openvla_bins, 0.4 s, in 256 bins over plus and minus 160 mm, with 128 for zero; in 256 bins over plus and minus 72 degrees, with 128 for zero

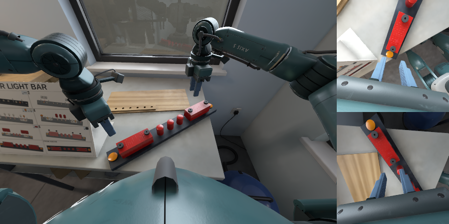R 110 -91 480, 0 70 72, 23 70 -68, 32. L -185 48 346, 0 70 72, 65 54 -53, 33. Base. Head -1 46. Camera 473, 0 -70 -72

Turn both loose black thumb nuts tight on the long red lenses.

done
